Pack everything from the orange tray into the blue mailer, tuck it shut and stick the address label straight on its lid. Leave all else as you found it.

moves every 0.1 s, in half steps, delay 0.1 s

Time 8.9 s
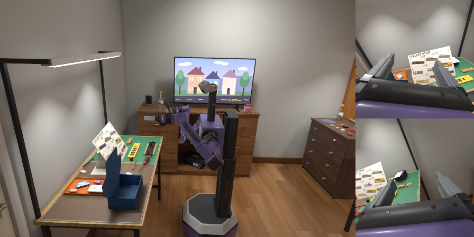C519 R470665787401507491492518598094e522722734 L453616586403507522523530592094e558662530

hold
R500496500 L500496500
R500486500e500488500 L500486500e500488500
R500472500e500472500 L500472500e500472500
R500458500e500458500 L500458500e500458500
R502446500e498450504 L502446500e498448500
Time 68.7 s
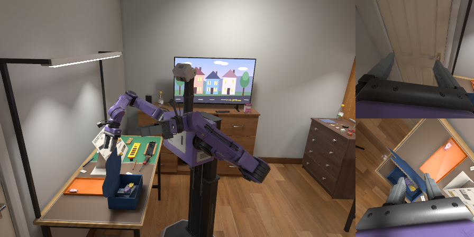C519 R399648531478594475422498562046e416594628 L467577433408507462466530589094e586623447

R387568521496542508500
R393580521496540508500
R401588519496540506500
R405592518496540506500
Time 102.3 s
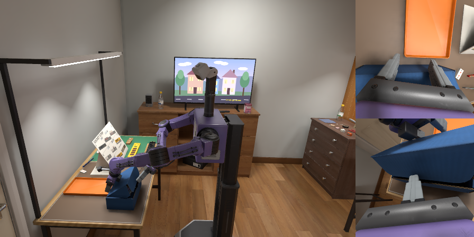C519 R443702531438561452467536587000e479653640 L399712534460587528514476596069e483626475

R502520502500500492500 L500496500504500534500
R502512502500500492500 L500496502504502534500
R500504502 L502498502503502532500
R500498500 L502500502501502532500
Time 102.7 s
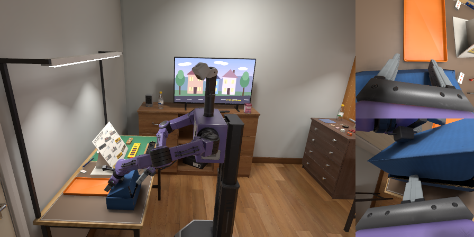C519 R443705531441564451469537587000e480654641 L399710534443577529519479596069e485626471

R500496500 L502500502503500530500
R502496498 L502502502503500528500
R504496500 L502502500503498524500
L502504500503498518500
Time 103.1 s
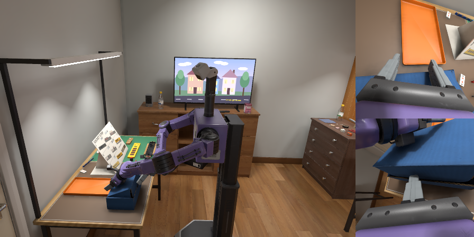C519 R444705531441565452469537587000e480654640 L399709534433568529523481596069e488630467

hold
hold
hold
R522490507
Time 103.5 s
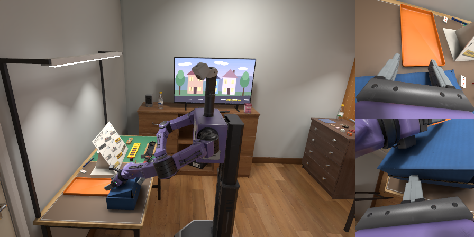C519 R445705531441564452469537587000e480654641 L399709534429564529524483596069e490634465

R545482516502498504507
R546468532508492510500
R526456545517484519505e492464540 L500502500502500506500
R498450552521480525500e490452547 L496500500501498514500
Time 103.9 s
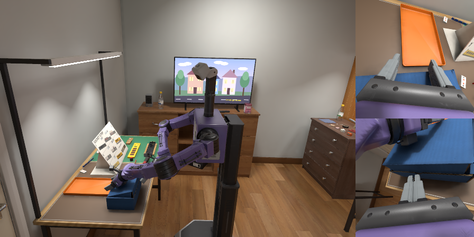C519 R451701535440563452465534588008e479650645 L399709534428563529524482596069e490635465

R482454553525478527505 L494496500501496526500
R472458549525478527500 L494492500502496536500
R468462546527476529504 L496492500502498540500
R466468544527476529500 L500492500502500542500
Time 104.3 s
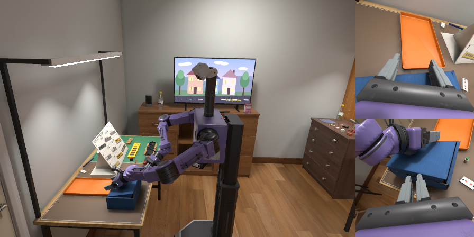C519 R448693544436560452450514585017e478641653 L398708534420552528525486596069e494643463

R464472542527478529504 L502492500502500540500
R462476542527480527500 L504494500502500536500
R460478540527480527504 L504496500503500530500
R458482538527480527500 L502500500503500520500
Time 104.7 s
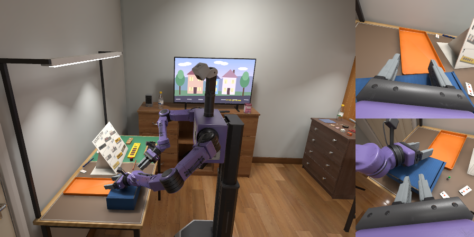C519 R442688552432557453438490578025e478632659 L398706534410533529527492596069e499652462

R456486538529480527504 L502502500
R454490536529480527500 L502488500
R452492536529480527504 L500464500502500502497
R452494536529480527500 L500436498500502498500
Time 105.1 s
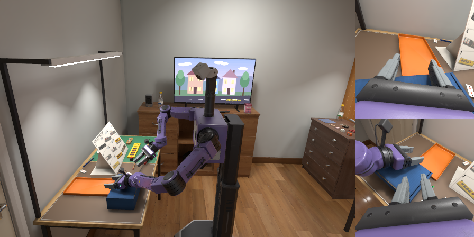C519 R434685558429553454432466566033e479626662 L398704534409529529528492596068e500652462

R454494536529482529504 L498416498493506488497
R454496536531482527500 L498404496489512478500
R450498536531484527500 L494398498487516473497
R448500536531484527500 L494396496485518469500
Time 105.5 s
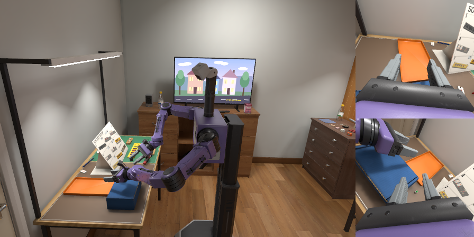C519 R426684565425549455433444549037e480622665 L398689534412536532532494595060e498637457

R448504536531484527500e504490504 L494396494482518467497e486358503
R448502536531484527500 L494394494480518467500e493356514
R448502538531484525500 L496394494481518469497e495376522
R448506538533486525500 L494392492481518469500e499398526
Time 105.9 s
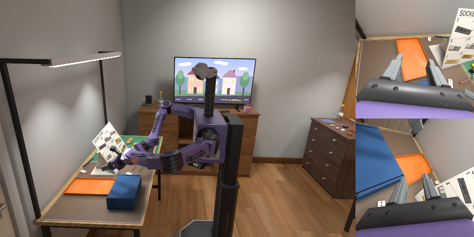C519 R416685571422545457440426530037e481619665 L397671533425556536541497591054e497613459

R446506539533486525500 L496392492479518469497e497420528
R446508537533486525500 L498394494479518469500
R444508541533486525500 L500398496481520471497
R446508541533488525500 L500414500485518475500
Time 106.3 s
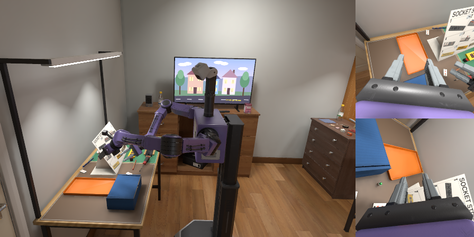C519 R407686578419542458451413508037e481618665 L396652531440573535550500587048e496601464

R448508538533488525500 L500432500487514481497
R455506532527490521500 L500460500
R465504524521492515500 L500482498496504494497
R481504515512496507500
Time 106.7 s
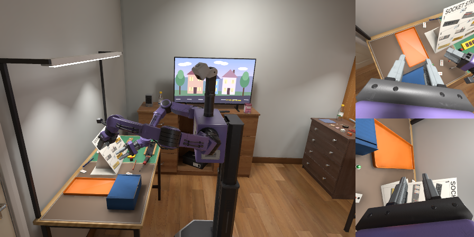C519 R398687584417538460464408488037e480618664 L396641531451581534557500582042e494597468

R490502506506498504500 L500500500500500500497
hold
L502502500500500500497
L502500500
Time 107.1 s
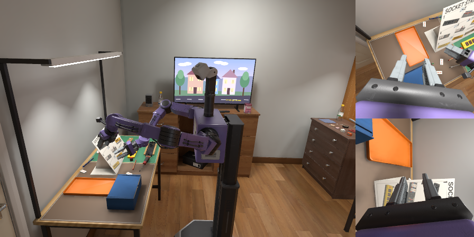C519 R396688586416537460466407484037e480618664 L396641531452581534557500582036e494597469

L500500500500500500497
hold
L500500500500500500497
hold
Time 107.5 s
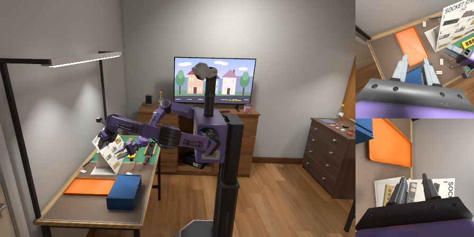C519 R396688586416537460466407484037e480618664 L396641531452581534557500582033e494597469

L500500500500500500497
B501500496
B502500487
B503500476
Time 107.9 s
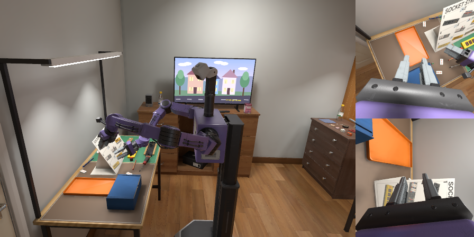C519 R396688587416537461466407484037e481618665 L395641532452581534558500582027e492597469

R500500504 L500500504 B504500466
L500500506 B506500458
L500500506498500500497 B508500449
R500500504 B509500442
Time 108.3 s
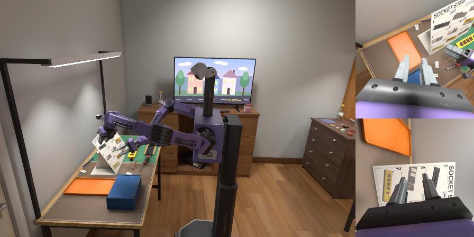C519 R396688601413537468465407487037e487618671 L391641547455581538565500576027e483597476

L498500502500500500500 B509499435
B510499429
L502498504 B511499424
B511499421
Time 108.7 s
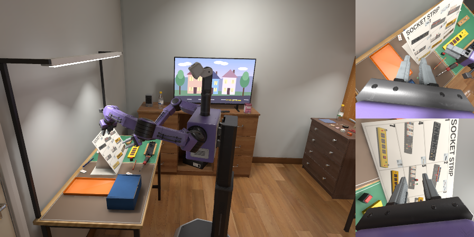C519 R402688638408537488463407495037e509618688 L385641586465581547580500561024e456597499

B511499419
B512499418
B512499418
B512499420
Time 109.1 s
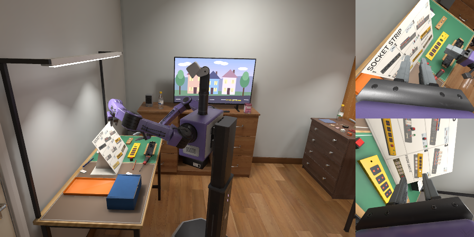C519 R417688675408537510463407504037e533618698 L388641629477581554592500540024e437597528

B511499423
B511499427
B510499432
B509499438
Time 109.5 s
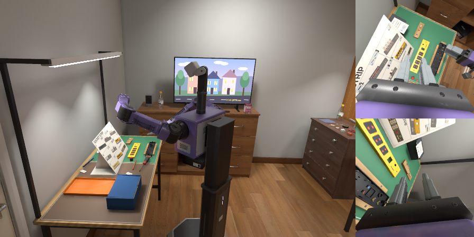C519 R436688703412537528464407512037e551618702 L399641664488581557598500521024e427597551

B507499445
L500498496 B506499453
B505499463
L498498496 B504500472
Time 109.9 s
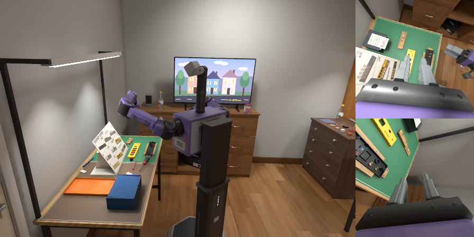C519 R457688723418537543467407518037e570618703 L413641690498581558600500504024e422597574

R498500498 B503500482
R496500496 L496500496 B502500491
B505500504
L498500496 B514500519
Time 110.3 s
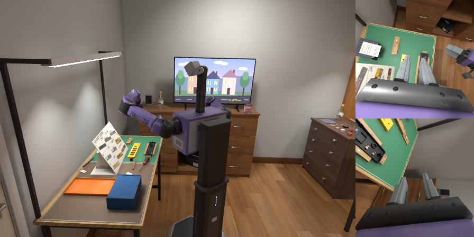C519 R464688729420537548468407519037e575618703 L419641699501581559600500498024e421597582

B525501536
R492504502 L492506502 B536501551
R488506505 L488508503 B544502562
B551503570
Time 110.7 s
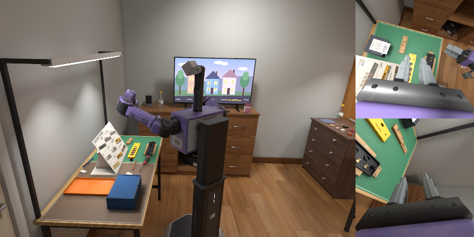C519 R447687728416537540467407516037e560618712 L404640694496581559600500507024e416597579

R496500498 L496500498500498500500 B553504575
B553504574
B550503569
B545503560
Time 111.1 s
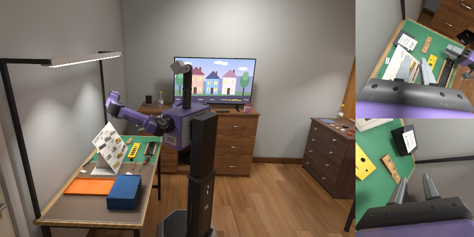C519 R398688720409537520463407508037e507618731 L365641676482581556595500531024e403597566

B537502550
B527501536
R506496500 B515501520
L508494500
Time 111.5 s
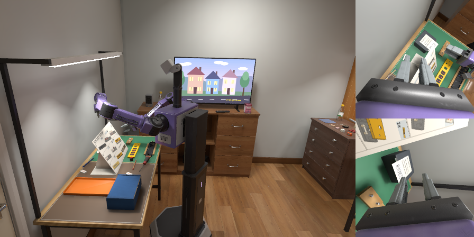C519 R371688710408538508462407503037e483618736 L344642663475581553590500543024e399597559

R510494504 L510494504500502502500
R508496502 L508496504
hold
hold
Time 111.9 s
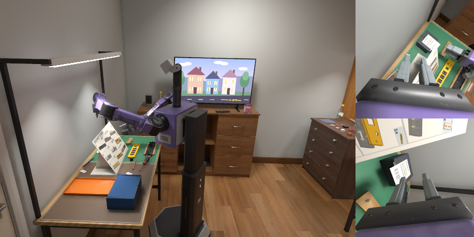C519 R372687710407537507463407503037e484618736 L345641662474581553590501543024e399597559

hold
hold
R502498500
hold
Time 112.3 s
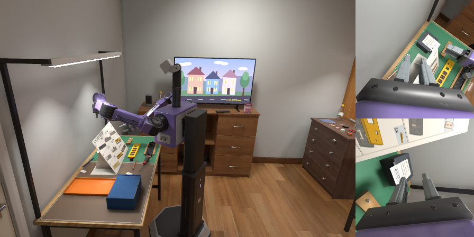C519 R372688710408537507463407503037e484618736 L345641663475581553590500543024e399597559

hold
hold
hold
R500520502500500504500
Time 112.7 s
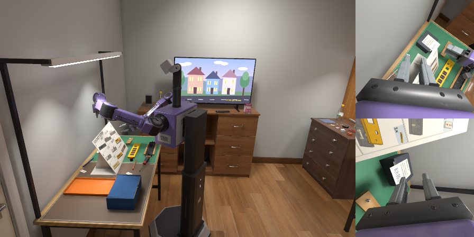C519 R372688710408537507463407503037e484618736 L345641663475581553590500543024e399597559

R500542506500500510500
R498564510501502512500
R497572514501502514500
R495572512503502516500
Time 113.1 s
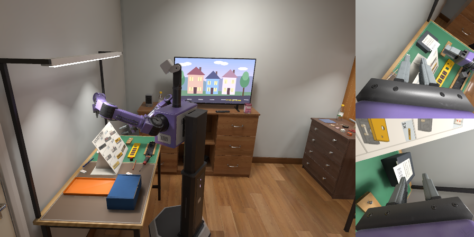C519 R371695711406533508468405503037e483628736 L345641663474581553590500543024e399597559

R492568510503502514500
R478552507501500512500
R464532506500500506496
R458518506
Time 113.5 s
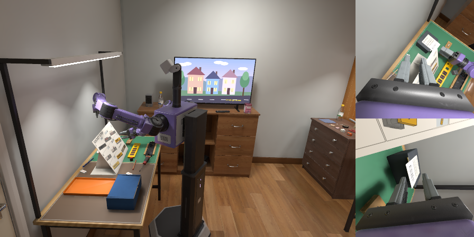C519 R369706713403525509475403502035e481640732 L345641663474581553590500543024e399597559

R460510504500500500497
R474506501
hold
hold
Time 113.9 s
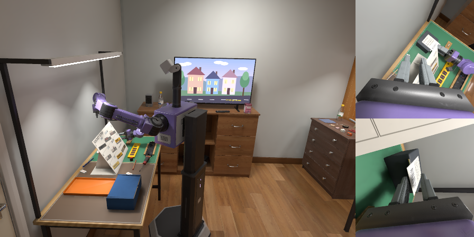C519 R362708713403524508476403502030e478642729 L345641663475581553590500543024e399597559

R502500500500500500496
hold
R500500500500500500496
hold
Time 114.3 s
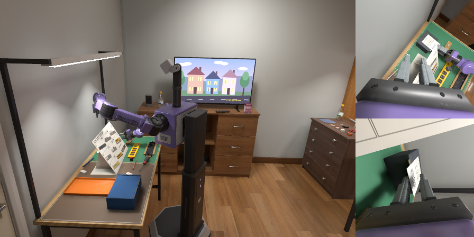C519 R362708713403524508476403502022e478642729 L345641663475581553590500543024e399597559

R500500500500500500496
hold
R502498500500500500496
hold
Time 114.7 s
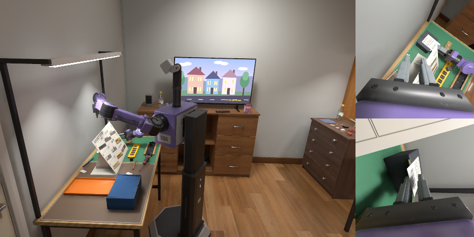C519 R362708713403524508476403502014e478642729 L345641663475581553590500543024e399597559

R500500502500500500496
hold
R500500500500500500497
hold
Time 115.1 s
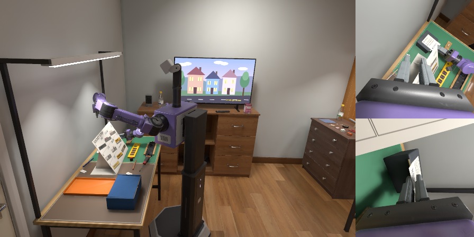C519 R362708714403524508476403503004e478642729 L345641663475581553590500543024e399597559

R500498500500500500497
R500500500
R500498500
R500484500500500502500
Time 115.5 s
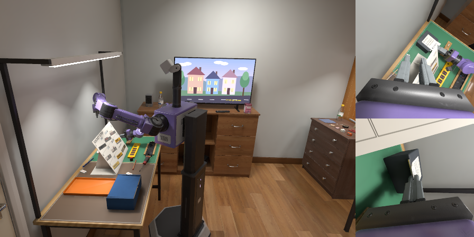C519 R362708714403524508476403502000e478642729 L345641663475581553590500543024e399597559

R502468500500500504500
R502456500501500512500
R506452500503500520500
R508448500503500528500
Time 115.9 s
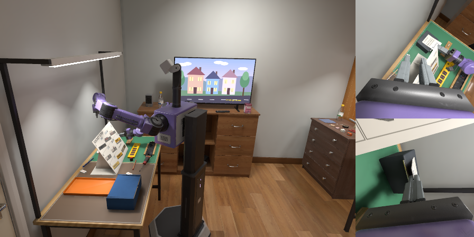C519 R363703713402520509480402502000e479640731 L345641663475581553590500543024e399597559

R512444499503500532500
R518434497501500528500
R526426497501500520500e527486527
R526430499501500512500
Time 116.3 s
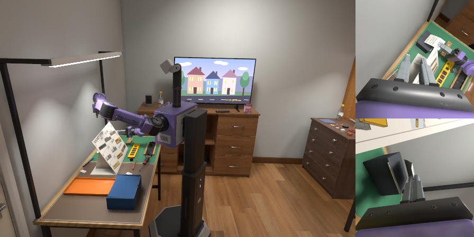C519 R365693713400504509497400500000e482639734 L345641663475581553590500543024e399597559

R524444497
R514466499
R506484498
R500496500
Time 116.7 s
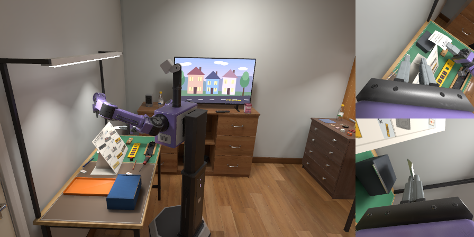C519 R369684713400500509500400500000e486635737 L345641663474581553590500543024e399597559

hold
hold
B499500499
B495500492
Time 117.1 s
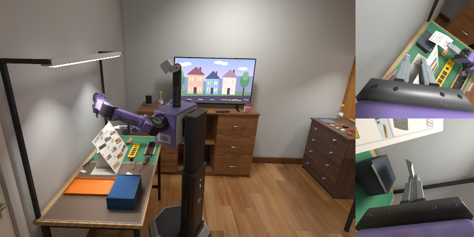C519 R369683713400500509500400500000e486635737 L345641663475581553590500543024e399597559

B487500480
R504498502 L504498502 B478501467
R510496504 L510494504 B469501458
B463501450
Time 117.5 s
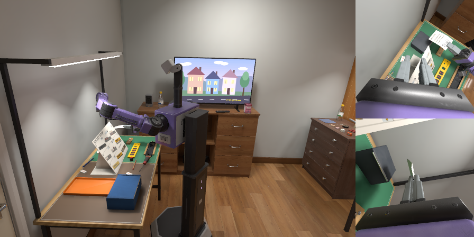C519 R379684721401500516500400500000e499635736 L352642672479581555593500536024e399597565

L506496498 B458501442
B455502434
R500500500 L500500500 B453502430
R502500502500502500500 B455502430
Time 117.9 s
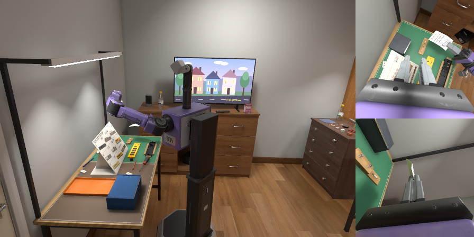C519 R422684734407500536500400500000e546635722 L384641692491581558599500516024e409597580

B458502435
B463501441
R496500498 B469501452
R494500498 L492504498 B477500464
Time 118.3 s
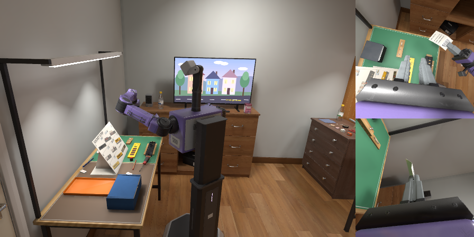C519 R461683738416500554500400500000e578635704 L417641705501581559600501497024e417597589

R494502500 B486500478
L494504500
R492504502 L494504500 B498499502
B496499512
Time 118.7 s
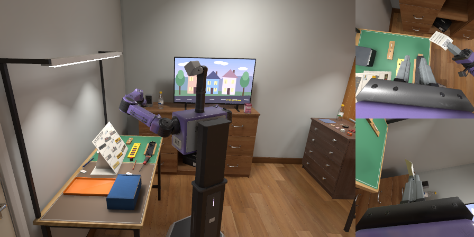C519 R471683737419500558500400500000e583635699 L425641706504581559600501492024e419597589

L498500498 B492499521
R502494494 B488499531
R502494494500498500500 L502494492 B485499541
L498498494 B482499550
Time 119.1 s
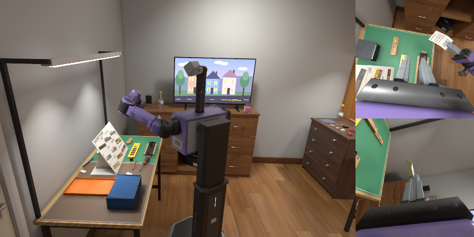C519 R462684729415500552500400500000e575635698 L418641694500581559600500499024e421597575

R498500498 B480498558
B477498564
R498498496 B475498570
L502496496 B473498573
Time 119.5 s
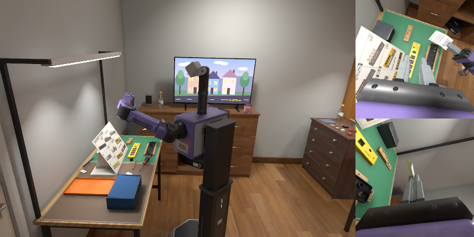C519 R442684705407500536500400501000e559635694 L405642663490581558599500516024e430597544

B472497578
B471497581
R500500498 B471497582
B470497581
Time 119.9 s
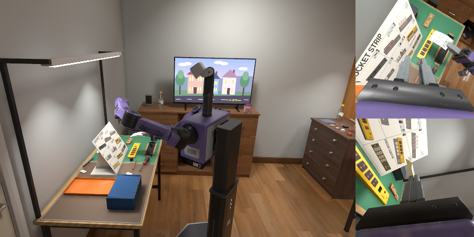C519 R423683667401500513500400500000e538635685 L397641617477581554592500539024e450597508

R502500500 B470497581
B471497580
B472497578
B473497573
